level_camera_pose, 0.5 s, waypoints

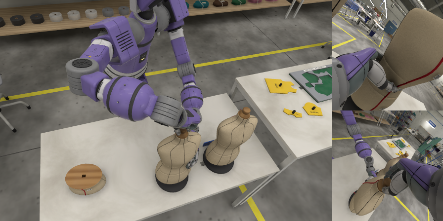R 106 638 429, 0 100 0, 80 0 60, 23, tips 15 28 125, 24 65 126, 6 67 125, -10 40 66. L 125 876 446, -73 26 -63, -65 0 76, 89, tips 15 0 125, 21 -106 124, 4 -101 126, -12 -104 122. Base. Camera 1788, 6 78 63, 100 -7 0
R527659357500600500580500560023t500500500i500500500m500500500r500500500 L531719362427526437435500576089t500500500i500500500m500500500r500500500 B500500500

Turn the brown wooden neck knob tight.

R526660357499600500597501477007t502519494i498489497m499491497r500500494 L531719361427526437435500576073t503466498i501510503m499510501r500504501
